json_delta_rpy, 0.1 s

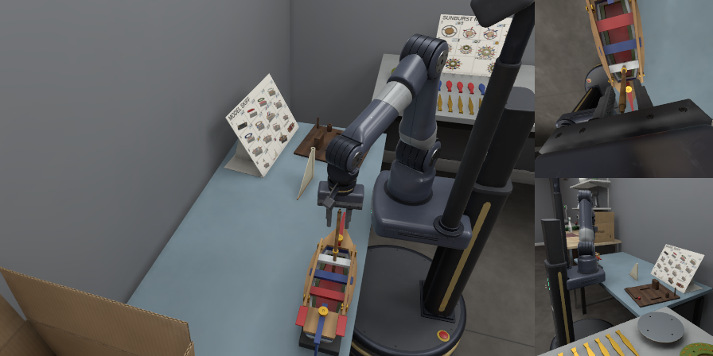R 271 370 1026, -1 2 -100, 100 6 -1, 35. Base. Camera 234 1110 1788, 23 -74 -64, -97 -26 -4

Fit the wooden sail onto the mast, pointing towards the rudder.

{"arm": {"position": {"x": 0.1, "y": -0.1, "z": 5.1}}}
